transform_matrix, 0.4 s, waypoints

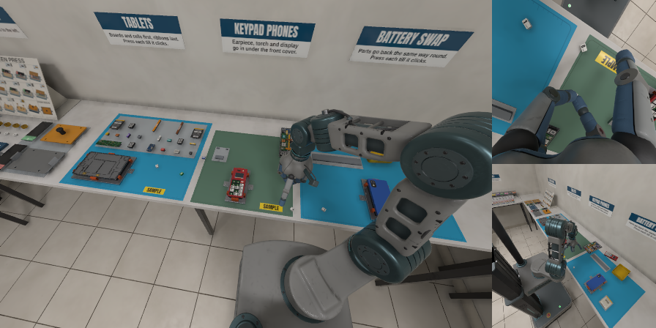R 399 40 77, 0 -1 -100, 32 95 -1, 0, tips 0 -6 157, 102 0 154, 0 8 158, -98 0 156. Base. Camera 13 171 691, 59 6 -81, 11 -99 0
matrix: -0.949 0.316 0.003 0.399 0.316 0.949 -0.008 0.040 -0.005 -0.006 -1.000 0.077; gripper: 0.000; thumb: 0.000 -0.006 0.157; index: 0.102 0.000 0.154; middle: 0.000 0.008 0.158; ring: -0.098 0.000 0.156
base: 0.000 0.000 0.000

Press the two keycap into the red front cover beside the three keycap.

matrix: -0.982 0.191 0.000 0.391 0.191 0.982 0.005 0.146 0.001 0.005 -1.000 0.076; thumb: 0.000 0.005 0.151; index: 0.101 0.000 0.155; middle: 0.000 -0.009 0.147; ring: -0.097 0.000 0.156
